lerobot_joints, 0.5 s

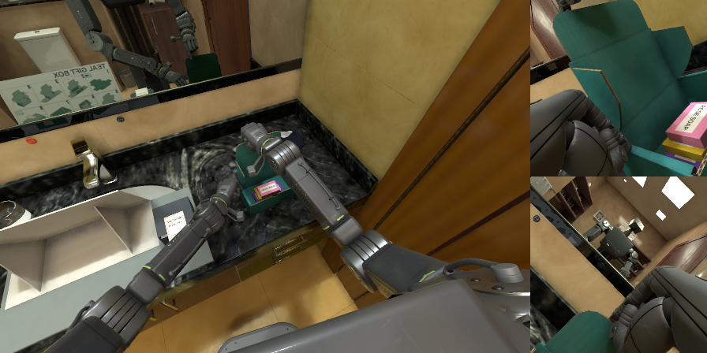R joints 23 13 -23 90 12 -32 7, 650 -95 245, 59 17 -79, 74 28 62, 0, tips 18 37 68, 15 40 104, 5 37 63, -8 34 56, -18 32 50. L joints 28 7 -53 61 -20 -12 66, 585 -53 78, 36 -41 -84, -83 26 -49, 0, tips 18 -37 68, 15 -39 104, 5 -37 63, -8 -34 56, -19 -33 50. Torso joints 895. Base. Head -15 52. Camera 120 -19 739, 60 -16 -79, -26 -97 0
{"right_j1.pos": 23.0, "right_j2.pos": 13.1, "right_j3.pos": -23.0, "right_j4.pos": 90.1, "right_j5.pos": 11.7, "right_j6.pos": -31.7, "right_j7.pos": 6.8, "right_grip.pos": 0, "right_thumb_x.pos": 17.8, "right_thumb_y.pos": 37.0, "right_thumb_z.pos": 67.7, "right_index_x.pos": 14.6, "right_index_y.pos": 39.7, "right_index_z.pos": 104.5, "right_middle_x.pos": 4.8, "right_middle_y.pos": 36.5, "right_middle_z.pos": 62.6, "right_ring_x.pos": -8.1, "right_ring_y.pos": 33.6, "right_ring_z.pos": 55.9, "right_little_x.pos": -18.4, "right_little_y.pos": 32.1, "right_little_z.pos": 50.3, "left_j1.pos": 28.2, "left_j2.pos": 7.0, "left_j3.pos": -52.9, "left_j4.pos": 60.9, "left_j5.pos": -20.4, "left_j6.pos": -11.7, "left_j7.pos": 66.1, "left_grip.pos": 0, "left_thumb_x.pos": 17.6, "left_thumb_y.pos": -36.5, "left_thumb_z.pos": 67.7, "left_index_x.pos": 14.6, "left_index_y.pos": -39.4, "left_index_z.pos": 104.2, "left_middle_x.pos": 5.2, "left_middle_y.pos": -36.9, "left_middle_z.pos": 62.9, "left_ring_x.pos": -8.1, "left_ring_y.pos": -33.7, "left_ring_z.pos": 55.5, "left_little_x.pos": -18.9, "left_little_y.pos": -32.8, "left_little_z.pos": 50.2, "t1.pos": 895.4, "forward.pos": 0.0, "left.pos": 0.0, "turn_left.pos": 0.0, "pan.pos": -15.1, "tilt.pos": 52.0}

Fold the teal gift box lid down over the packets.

{"right_j1.pos": 8.4, "right_j2.pos": 17.4, "right_j3.pos": -20.5, "right_j4.pos": 105.1, "right_j5.pos": 9.2, "right_j6.pos": -34.6, "right_j7.pos": 8.4, "right_grip.pos": 0, "right_thumb_x.pos": 18.3, "right_thumb_y.pos": 37.0, "right_thumb_z.pos": 67.7, "right_index_x.pos": 14.4, "right_index_y.pos": 40.8, "right_index_z.pos": 104.7, "right_middle_x.pos": 4.8, "right_middle_y.pos": 36.5, "right_middle_z.pos": 62.6, "right_ring_x.pos": -8.1, "right_ring_y.pos": 33.6, "right_ring_z.pos": 55.8, "right_little_x.pos": -18.6, "right_little_y.pos": 31.9, "right_little_z.pos": 51.1, "left_j1.pos": 28.4, "left_j2.pos": 5.5, "left_j3.pos": -52.2, "left_j4.pos": 57.5, "left_j5.pos": -21.2, "left_j6.pos": -10.4, "left_j7.pos": 66.0, "left_grip.pos": 0, "left_thumb_x.pos": 18.1, "left_thumb_y.pos": -37.4, "left_thumb_z.pos": 67.5, "left_index_x.pos": 13.5, "left_index_y.pos": -43.6, "left_index_z.pos": 104.3, "left_middle_x.pos": 5.0, "left_middle_y.pos": -36.4, "left_middle_z.pos": 63.0, "left_ring_x.pos": -7.9, "left_ring_y.pos": -33.6, "left_ring_z.pos": 55.6, "left_little_x.pos": -18.7, "left_little_y.pos": -32.8, "left_little_z.pos": 50.9, "t1.pos": 894.4, "forward.pos": 0.0, "left.pos": -0.1, "turn_left.pos": 0.0, "pan.pos": -15.1, "tilt.pos": 52.0}
